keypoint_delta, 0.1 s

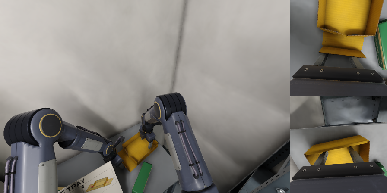R 8 780 499, -6 100 -4, 57 0 -82, 69. L -155 766 364, 15 98 15, 71 -1 -70, 69. Base. Camera 794, 0 62 79, 100 0 0

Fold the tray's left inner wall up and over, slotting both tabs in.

R500509499497502500502500492 L494508510520491485512507488 B500500500
